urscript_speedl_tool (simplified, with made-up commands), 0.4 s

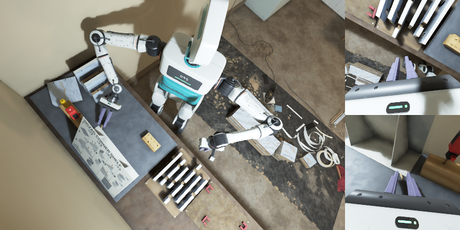R -236 1279 364, -34 54 -77, -91 0 41, 29. L 392 1132 198, 0 100 0, -99 0 16, 19. Base. Camera 1317, 17 93 33, 98 -18 0

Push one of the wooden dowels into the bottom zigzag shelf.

right: speedl(in_tool([-0.019, -0.002, 0.013, 0.00, -0.01, 0.00]), a=5)
right: rq_move(205)
left: speedl(in_tool([0.000, 0.000, 0.000, 0.00, 0.00, 0.00]), a=5)
left: rq_move(217)
set_base([0.000, 0.000, 0.000])
